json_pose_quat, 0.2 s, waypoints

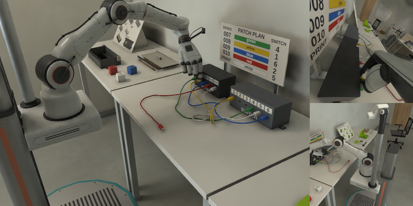R 751 25 65, 15 -8 -98, -35 -94 2, 0, tips 15 51 175, 23 80 178, 9 64 89, -15 61 79, -31 59 72. Base. Camera -31 -1128 663, 36 81 -47, 89 -44 -7
{"arm": {"position": [0.751, 0.025, 0.065], "rotation": [0.025, 0.980, -0.176, 0.083], "gripper": 0.000, "thumb": [0.015, 0.051, 0.175], "index": [0.023, 0.080, 0.178], "middle": [0.009, 0.064, 0.089], "ring": [-0.015, 0.061, 0.079], "little": [-0.031, 0.059, 0.072]}, "base": [0.000, 0.000, 0.000]}

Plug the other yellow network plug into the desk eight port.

{"arm": {"position": [0.752, 0.026, 0.068], "rotation": [0.025, 0.980, -0.177, 0.083], "thumb": [0.015, 0.050, 0.175], "index": [0.023, 0.081, 0.178], "middle": [0.009, 0.063, 0.089], "ring": [-0.015, 0.062, 0.079], "little": [-0.030, 0.059, 0.073]}}
